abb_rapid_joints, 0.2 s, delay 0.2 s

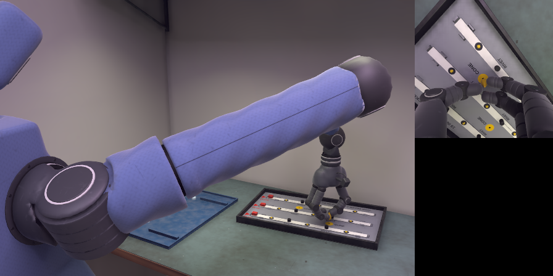R joints 118 45 -134 83 -69 22 -11, 850 -505 33, -1 1 -100, -70 72 1, 2, tips 0 -14 159, 15 14 161, -15 6 158. Torso joints 539. Base. Camera -411 -719 635, 86 44 -26, 44 -90 -3
MoveAbsJ [118.2,45.4,-134.3,82.6,-69.3,22.4,-10.7], vmax, fine, tool0;
g_MoveTo 2.1;
Set_thumb [0.0,-14.4,158.9];
Set_index [15.2,13.9,161.4];
Set_middle [-15.2,6.3,157.7];
Set_torso [539.3];
Set_base [0.0,0.0,0.0];

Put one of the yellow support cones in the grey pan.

MoveAbsJ [117.0,46.0,-132.6,82.8,-69.9,20.8,-10.7], vmax, fine, tool0;
g_MoveTo 0.0;
Set_thumb [0.0,-9.4,156.9];
Set_index [15.2,4.9,156.4];
Set_middle [-15.2,6.0,157.5];
